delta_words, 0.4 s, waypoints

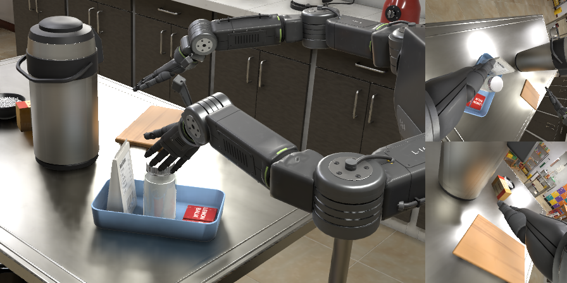R -94 658 1662, 2 100 -4, -93 3 38, 25, tips 47 87 62, 22 121 81, 4 129 86, -15 122 82, -34 103 72. L -36 533 1205, 12 17 98, 66 -75 5, 25, tips 48 -87 62, 22 -120 81, 3 -129 86, -15 -122 82, -34 -104 71. Camera 786, 2 42 91, 100 -5 0

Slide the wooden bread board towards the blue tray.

R left 28 up 15 away 66 tipaway 2 ccw 5 tipleft 1t500500500i500501499m500500500r500500501l500500500 L left 67 up 24 near 18 tipaway 16 ccw 5 tipright 12 open 1t498499500i501500500m500500500r499501500l500499499
